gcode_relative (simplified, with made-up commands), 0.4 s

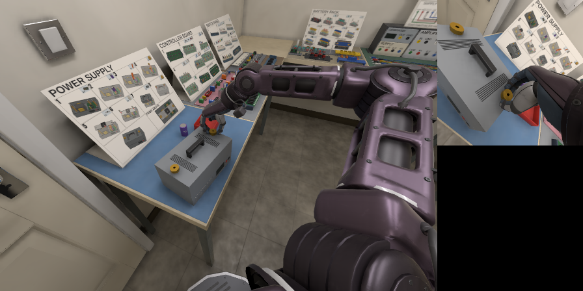R 482 -239 129, 0 -1 -100, 74 68 -1, 22, tips 13 21 104, 20 56 105, 5 57 105, -9 35 47, -18 35 42. Base. Head -31 46. Camera 120 -44 483, 60 -36 -72, -51 -86 0

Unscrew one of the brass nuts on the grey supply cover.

G91 G1 X-0.4 Y0.4 Z0.4 A0.0 B-0.1 C-40.6 S21.6
